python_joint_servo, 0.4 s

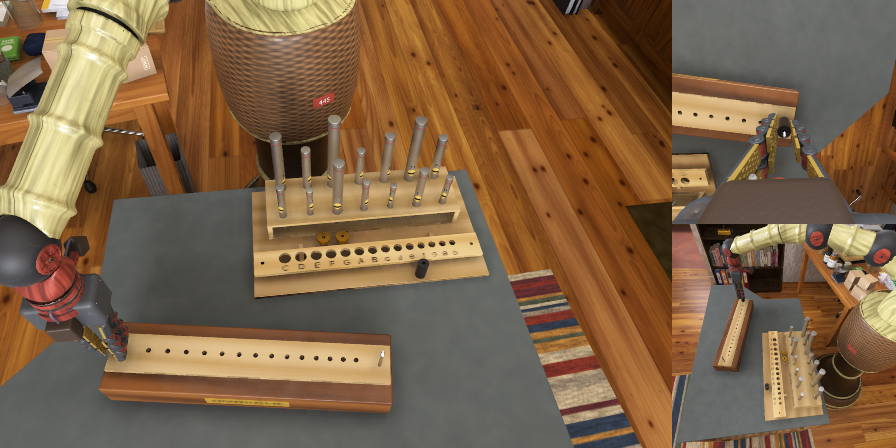R joints 48 69 8 38 0 64 -25, 585 -623 124, 0 0 -100, -40 -92 0, 20. Torso joints 306. Camera 1012 -478 860, -49 32 -81, 52 85 2
arm.servo_j([0.843, 1.205, 0.138, 0.670, -0.002, 1.121, -0.432])
arm.gripper.move(0.020)
torso.move(0.306)

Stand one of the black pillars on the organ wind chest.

arm.servo_j([0.843, 1.202, 0.140, 0.674, -0.002, 1.119, -0.432])
arm.gripper.move(0.033)
